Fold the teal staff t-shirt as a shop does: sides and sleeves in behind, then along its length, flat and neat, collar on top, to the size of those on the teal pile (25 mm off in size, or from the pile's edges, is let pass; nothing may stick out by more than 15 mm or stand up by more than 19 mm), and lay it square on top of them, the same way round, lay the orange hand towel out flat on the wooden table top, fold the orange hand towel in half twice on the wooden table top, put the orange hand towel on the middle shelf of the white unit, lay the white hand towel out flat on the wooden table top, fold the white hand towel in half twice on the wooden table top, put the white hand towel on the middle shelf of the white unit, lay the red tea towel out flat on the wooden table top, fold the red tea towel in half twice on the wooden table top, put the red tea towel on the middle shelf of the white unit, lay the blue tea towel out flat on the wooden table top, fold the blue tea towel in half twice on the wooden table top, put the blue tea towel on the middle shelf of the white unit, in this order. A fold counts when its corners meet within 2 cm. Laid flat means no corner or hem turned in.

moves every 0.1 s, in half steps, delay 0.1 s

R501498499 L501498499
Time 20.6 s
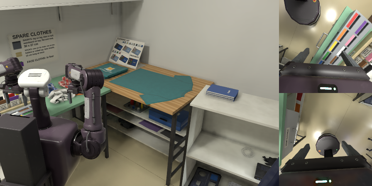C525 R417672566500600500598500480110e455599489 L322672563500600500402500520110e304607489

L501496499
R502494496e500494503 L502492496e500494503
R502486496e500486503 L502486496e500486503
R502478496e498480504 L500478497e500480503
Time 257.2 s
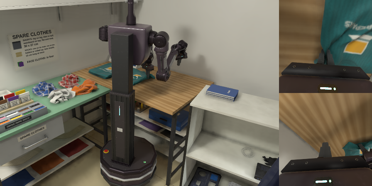C525 R598671758498594534409512461000e555666679 L531708771501600507425496566006e465605776

L526500487506496495500e522498491
L518500490503498495500
L509500495
hold
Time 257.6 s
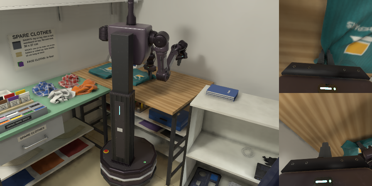C525 R598671758497594534409512461000e554666679 L536708769504599510423497564006e469605774

hold
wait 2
B500500498
B501500488
B502500472
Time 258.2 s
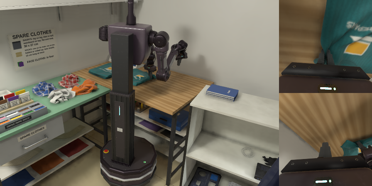C525 R599671757498594534408512462000e555666678 L536708769504599510424497565006e470605775

B502501455
B503501443
B504501437
B504501437
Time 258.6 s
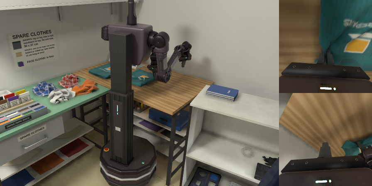C525 R611671741503594534404512475000e555666669 L550708762505599509434497575006e487605777

B503501442
B502500451
B502500466
B501500483
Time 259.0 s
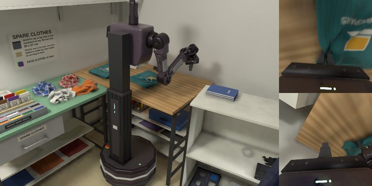C525 R622671720509594533401512492000e555666660 L566708750507599508448497585006e504605777

hold
hold
hold
hold
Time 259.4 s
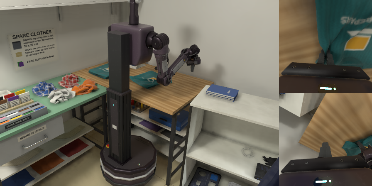C525 R622671719509594533401512493000e555666659 L566708750507599508448497586006e504605777

hold
L505500503500498500500
L514500509501496499500
L525500516500494497500
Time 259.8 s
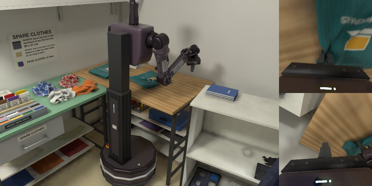C525 R622671719509594533401512493000e555666659 L568709751507599508447496585006e505605776

L531500520500492497500
L536500522502492496500
L534500520503492497500
L533500522501490499500
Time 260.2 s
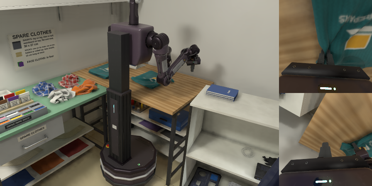C525 R622671719509594533401512493000e555666659 L575709755508599510442497582006e509607773

L534498523502490496500
L533498525503492495500
L530500527505492493500
L530502527505492493500
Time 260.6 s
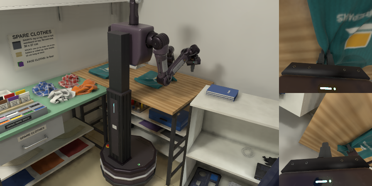C525 R622671719509594533401512493000e555666659 L583709760510599512437497577006e512608769

L531502526505492493500
L531500526506492492500
L530500527506492492500
L530500527506492492500
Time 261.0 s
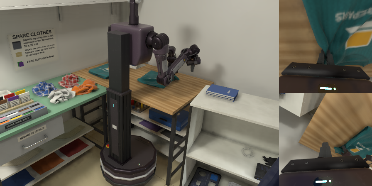C525 R622671719509594533401512493000e555666659 L590710767513598516432497573006e515610765

L527500527506492492500
L520500522505494493500
L515498516503496495500
L508498509
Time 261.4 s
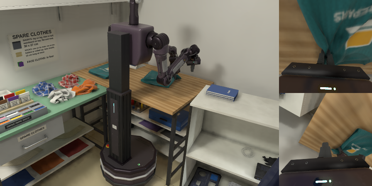C525 R622671719509594533401512493000e555666659 L596710772517596521428498569006e517611761

L500498503
hold
hold
hold
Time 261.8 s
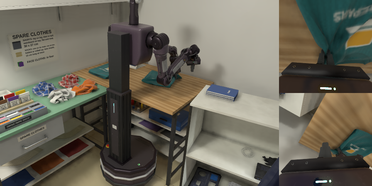C525 R622671719509594533401512493000e555666659 L597710773518596521427498569006e517611761

hold
L506502495500500500524
L513504491e516520464
L509502489e507526475
Le495526491
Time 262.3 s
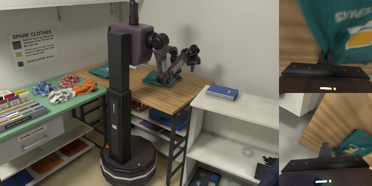C525 R622671719509594533401512493000e555666659 L599711771517596521427498569015e518614757

Le490526498
Le492522499
Le492522499
Le490526498
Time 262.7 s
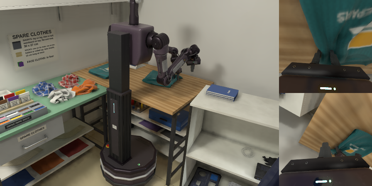C525 R622671719509594533401512493000e555666659 L599711771518596521427498569030e516619758

Le489528497
Le488528495
Le488528495
Le488528495
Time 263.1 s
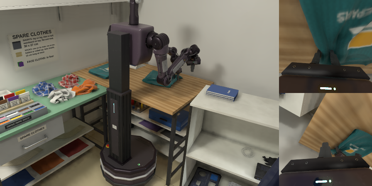C525 R622671719509594533401512493000e554666659 L599711771517596521427498569030e512626758

Le486530494
Le485530492
Le485530489
L499498499501500499516e488528487
